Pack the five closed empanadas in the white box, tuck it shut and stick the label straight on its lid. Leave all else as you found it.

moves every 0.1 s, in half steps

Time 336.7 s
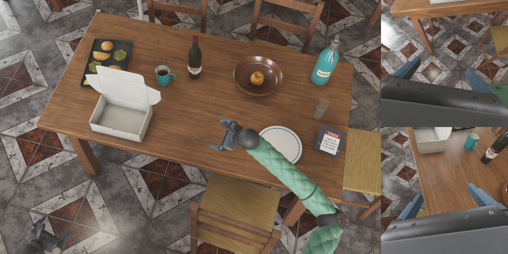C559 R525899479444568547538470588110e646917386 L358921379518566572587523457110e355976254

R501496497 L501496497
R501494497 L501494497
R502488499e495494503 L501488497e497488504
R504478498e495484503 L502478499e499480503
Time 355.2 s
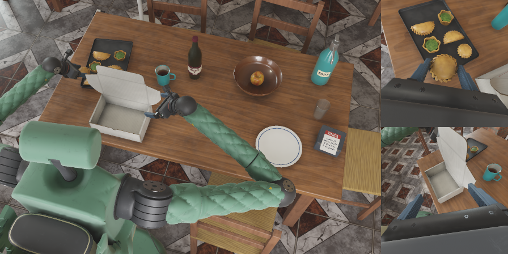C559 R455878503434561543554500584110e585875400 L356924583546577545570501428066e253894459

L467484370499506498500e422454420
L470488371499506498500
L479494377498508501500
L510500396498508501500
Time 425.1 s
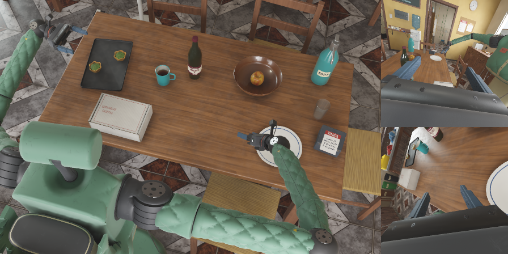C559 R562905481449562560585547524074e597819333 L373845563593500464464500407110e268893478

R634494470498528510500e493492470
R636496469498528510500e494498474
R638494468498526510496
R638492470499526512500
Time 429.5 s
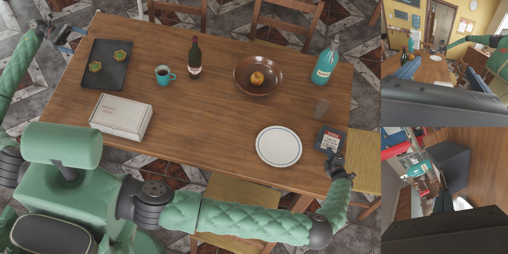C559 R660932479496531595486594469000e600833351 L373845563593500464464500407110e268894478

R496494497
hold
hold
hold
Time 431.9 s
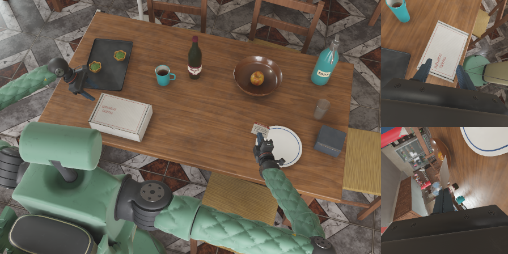C559 R571907485489527596480594471000e596821329 L384896529558581494490500400060e246875467

R368482529502496504500
R365482528502496504500
R370482528502498504500
R365482528502498504500
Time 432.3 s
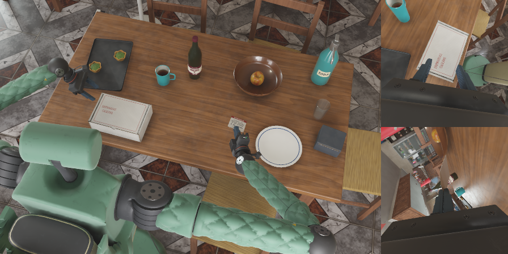C559 R544904491487526596478593471000e599826340 L384896529558581494490500400060e246875467

R365482528502498504500e514532595
R365482528502498504500
R365482528504496503500
R364488527
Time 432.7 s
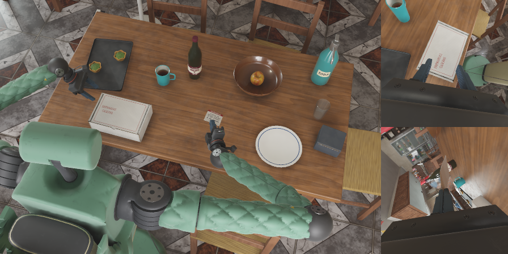C559 R517901497485525596476593472000e601832360 L384896529558581494490500400060e246875467

R369488527503498501500
R366488526
R370490524503498501500
R367492523e467550650
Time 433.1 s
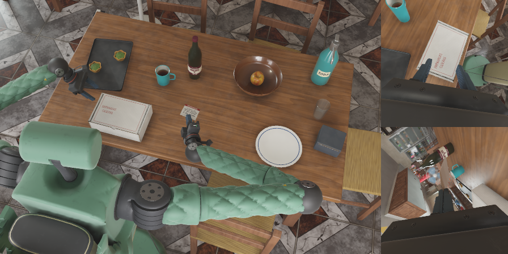C559 R493900502484523596476593473000e598842387 L384896529558581494490500400060e246875467

R371498521502498499500e456550651
R365498519501498497500e444552657
R369504518502498495500
R367506519504498494500
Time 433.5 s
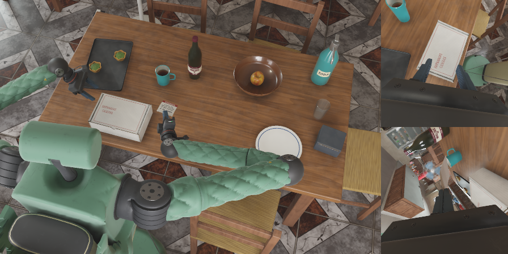C559 R466900507483523596477594474000e587853417 L384896529559581494490500400060e246875467

R370512515503498492500
R368518511502498490500
R372522510503498488500
R371524508502498486500
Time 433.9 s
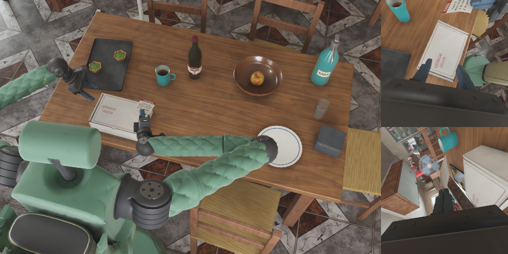C559 R439903511483522596484595475000e567867444 L383896529559581494490500401060e246875467

R371526508502498486500e378550606
R380524508503498488500e384542591
R426514502
R474502497
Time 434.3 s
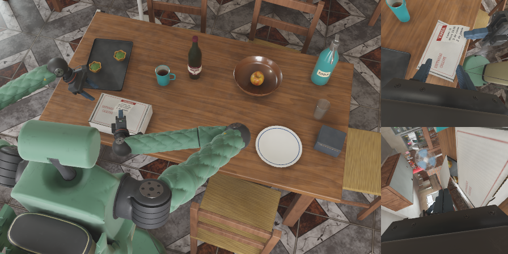C559 R412909513484522596493597477000e545876461 L383896529559581494490500401060e246875467

R503496496500500500500
R505496497
hold
hold
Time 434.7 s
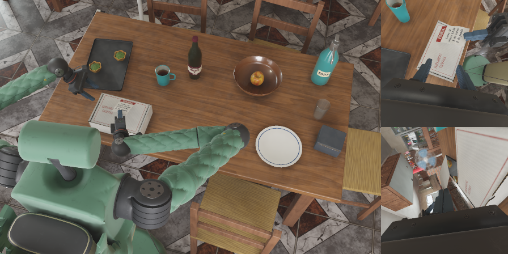C559 R412909513483522596493597477000e545876462 L384896529559581494490500400060e246875467

hold
hold
hold
hold
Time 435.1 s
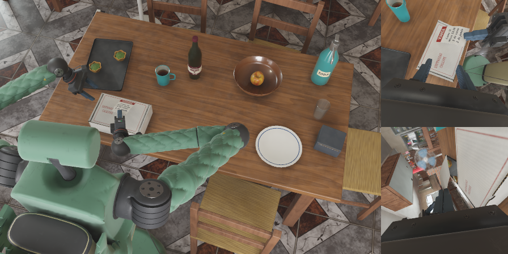C559 R412909513483522596494597477000e545876462 L383896529559581494490500400060e246875467

hold
hold
R505498497 L503498496
hold
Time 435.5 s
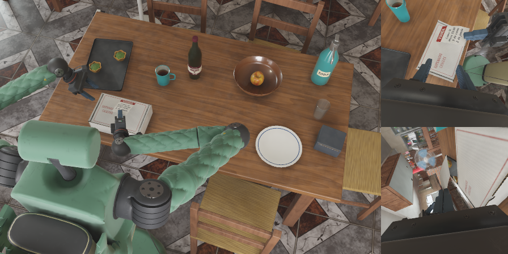C559 R412909513484522596494597477000e545876461 L384896529559581494490500400060e246875467

R505498496
hold
R501498497
L501498497500500500482
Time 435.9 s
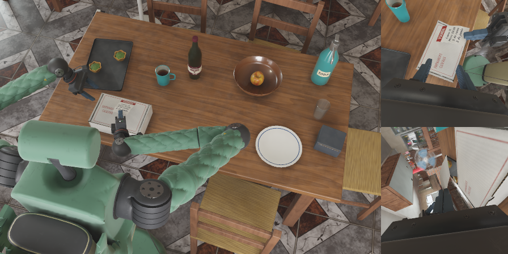C559 R413909513483522596493597477000e545876461 L384896529559581494490500400060e246875467

R503516505494500501500 L528516502
R506544517483498506500 L570544507501500502464
R508560516483498506500 L603564511
R504558500488500503500 L612570513500500500478
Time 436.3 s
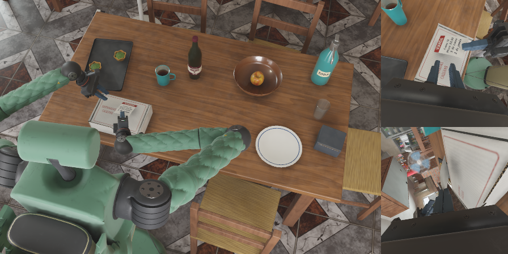C559 R413917516482529594491595469000e546877460 L395904531558581494490500401024e257885473

R499548485 L610568512
R496542482 L606570509502500499494
R495536485 L587566505
R497532488 L560562500
